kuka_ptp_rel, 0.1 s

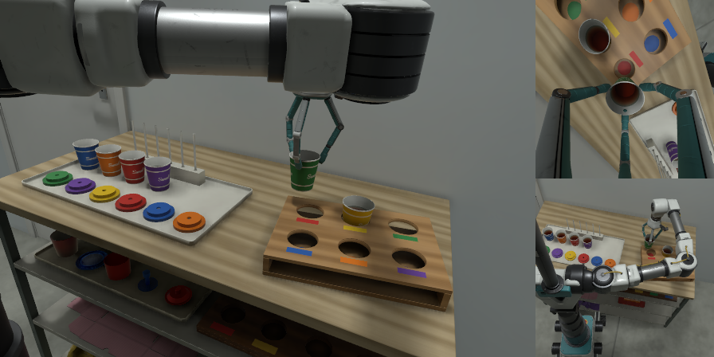R joints 97 82 -93 92 -89 92 81, 460 -490 172, 0 1 -100, -32 95 1, 60, tips 0 -36 199, 32 19 199, -31 19 200. Torso joints 375. Base. Camera -289 -568 478, 88 19 -43, 23 -97 5

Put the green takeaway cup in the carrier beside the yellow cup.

PTP_REL {A1 -0.05, A2 0.73, A3 0.75, A4 -3.02, A5 -0.39, A6 0.69, A7 -3.76}
GRIP(45.9)
